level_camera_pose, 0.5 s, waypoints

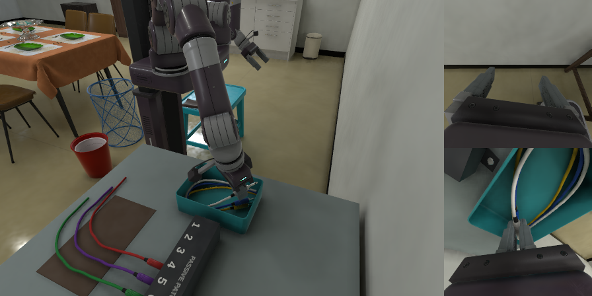R 48 492 476, 23 96 17, -50 -3 86, 12. L 220 458 1400, 71 61 -35, -51 11 -85, 94. Base. Camera 559, 0 59 81, 100 0 0
R512623369523596517450497586012 L555615600571561465449511415094 B500500500

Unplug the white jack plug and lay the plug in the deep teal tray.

R512631365515598509438502578000
